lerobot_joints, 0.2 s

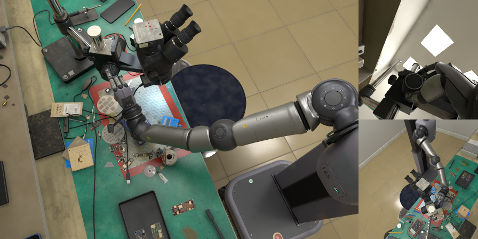R joints 61 6 -86 30 -42 -76 144, 562 -533 232, 15 -99 4, -6 3 100, 29, tips 12 11 104, 16 68 106, 5 38 53, -9 36 47. Torso joints 782. Camera 534 -1 1029, -14 -36 -92, -93 36 0
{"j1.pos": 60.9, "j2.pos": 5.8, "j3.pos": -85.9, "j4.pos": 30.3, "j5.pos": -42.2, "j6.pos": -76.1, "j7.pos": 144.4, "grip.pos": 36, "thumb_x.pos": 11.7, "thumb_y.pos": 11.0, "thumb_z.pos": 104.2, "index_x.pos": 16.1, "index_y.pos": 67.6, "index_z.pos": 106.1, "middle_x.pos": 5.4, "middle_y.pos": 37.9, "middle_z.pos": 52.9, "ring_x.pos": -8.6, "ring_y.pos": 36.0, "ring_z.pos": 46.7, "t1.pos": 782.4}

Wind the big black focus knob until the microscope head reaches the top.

{"j1.pos": 60.7, "j2.pos": 6.5, "j3.pos": -85.9, "j4.pos": 29.2, "j5.pos": -42.0, "j6.pos": -77.1, "j7.pos": 144.9, "grip.pos": 49, "thumb_x.pos": 14.8, "thumb_y.pos": -0.5, "thumb_z.pos": 105.4, "index_x.pos": 12.9, "index_y.pos": 81.8, "index_z.pos": 105.6, "middle_x.pos": 5.4, "middle_y.pos": 36.8, "middle_z.pos": 59.0, "ring_x.pos": -8.6, "ring_y.pos": 35.1, "ring_z.pos": 50.8, "t1.pos": 782.4}
